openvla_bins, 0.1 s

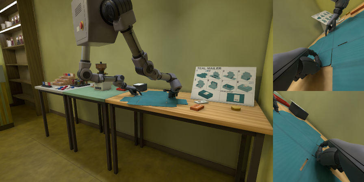R 302 78 1230, 6 87 49, 13 -49 86, 0, tips 33 78 95, 27 113 120, 5 40 64, -11 38 59, -27 36 54. L -14 58 1350, 31 91 28, -91 37 -18, 0, tips 33 -78 94, 27 -111 121, 5 -41 64, -11 -37 59, -27 -36 54. Base. Camera 1110, -2 -98 -21

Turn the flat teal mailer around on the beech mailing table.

128 128 128 128 128 128 0 128 128 128 128 128 128 128 128 128 128 128 128 128 128 128 128 128 128 128 128 128 0 128 128 128 128 128 128 128 128 128 128 128 128 128 128 128 122 129 126
